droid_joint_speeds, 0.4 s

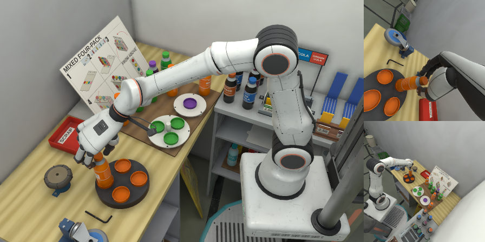R joints 7 13 111 42 31 -105, 679 -4 187, 24 -20 -95, 71 70 3, 39, tips 21 36 176, 34 97 178, 8 97 178, -14 58 87, -31 56 81. Torso joints 528. Camera 360 670 1125, 4 -67 -74, -100 -6 0

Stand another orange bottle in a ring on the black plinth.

[0.00, -0.01, 0.01, -0.01, 0.00, 0.01, 0.68, 0.002, -0.011, 0.000, 0.000, 0.008, 0.000, 0.003, 0.010, 0.000, 0.001, 0.000, 0.012, 0.000, 0.000, 0.000, 0.000]
